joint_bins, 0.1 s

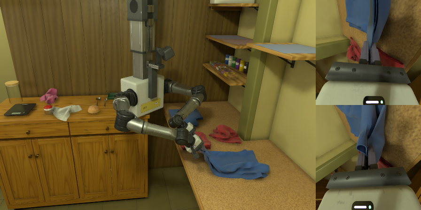R joints 97 40 -109 84 -55 30 58, 669 -147 131, 40 67 -63, -38 -50 -78, 5. L joints 99 -6 -107 83 58 -102 39, 568 -68 131, 64 45 -62, -45 -43 -78, 5. Torso joints 383. Base. Camera 1261 -1152 891, -64 67 -39, 72 70 2

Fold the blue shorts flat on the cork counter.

126 132 127 132 127 127 126 5 124 124 128 126 127 128 131 0 128 128 128 128
